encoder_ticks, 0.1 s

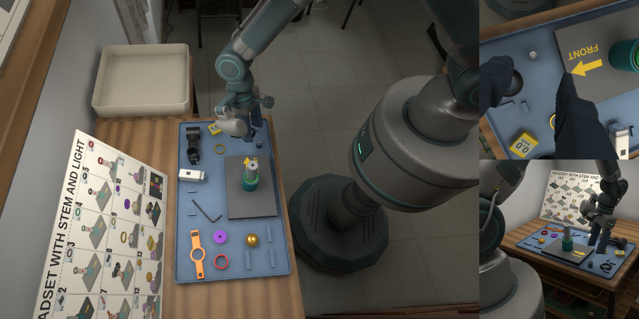R joints -6 45 104 17 43 9, 518 104 87, -22 18 -96, 29 95 11, 51. Torso joints 263. Camera 464 571 801, 8 -48 -88, -98 -22 3
1976,2559,3234,2239,2543,2148,51,263

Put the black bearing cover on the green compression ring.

1977,2549,3279,2177,2445,2009,51,263
